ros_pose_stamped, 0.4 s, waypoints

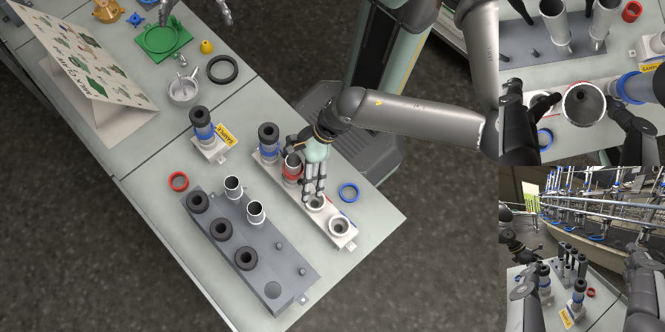R 499 -150 399, 62 78 -7, 77 -60 21, 126, tips 0 -75 145, 23 74 147, 0 74 147, -23 74 147. L 503 196 129, 45 -13 -88, -25 -97 1, 63, tips 0 41 144, 23 -91 138, 0 -39 147, -23 -91 138. Base. Camera 833 502 1256, -20 -32 -93, -76 65 -6
right_pose: {position: {x: 0.4994, y: -0.1505, z: 0.3986}, orientation: {x: -0.622, y: -0.386, z: -0.642, w: 0.227}}
right_gripper: {position: 0.1261}
right_thumb: {thumb_x: 0.0000, thumb_y: -0.0753, thumb_z: 0.1451}
right_index: {index_x: 0.0230, index_y: 0.0736, index_z: 0.1467}
right_middle: {middle_x: 0.0000, middle_y: 0.0736, middle_z: 0.1467}
right_ring: {ring_x: -0.0230, ring_y: 0.0736, ring_z: 0.1467}
left_pose: {position: {x: 0.5032, y: 0.1956, z: 0.1289}, orientation: {x: 0.963, y: -0.123, z: 0.238, w: 0.035}}
left_gripper: {position: 0.0627}
left_thumb: {thumb_x: 0.0000, thumb_y: 0.0410, thumb_z: 0.1445}
left_index: {index_x: 0.0230, index_y: -0.0911, index_z: 0.1384}
left_middle: {middle_x: 0.0000, middle_y: -0.0393, middle_z: 0.1466}
left_ring: {ring_x: -0.0230, ring_y: -0.0910, ring_z: 0.1384}
base: {forward: 0.0000, left: 0.0000, turn_left: 0.000}

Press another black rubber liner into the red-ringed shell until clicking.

right_pose: {position: {x: 0.4994, y: -0.1504, z: 0.3986}, orientation: {x: -0.622, y: -0.387, z: -0.642, w: 0.227}}
left_pose: {position: {x: 0.5035, y: 0.1956, z: 0.1542}, orientation: {x: 0.963, y: -0.123, z: 0.238, w: 0.035}}
left_gripper: {position: 0.0635}
left_thumb: {thumb_x: 0.0000, thumb_y: 0.0414, thumb_z: 0.1446}
left_index: {index_x: 0.0230, index_y: -0.1012, index_z: 0.1300}
left_middle: {middle_x: 0.0000, middle_y: -0.0396, middle_z: 0.1466}
left_ring: {ring_x: -0.0230, ring_y: -0.1026, ring_z: 0.1298}
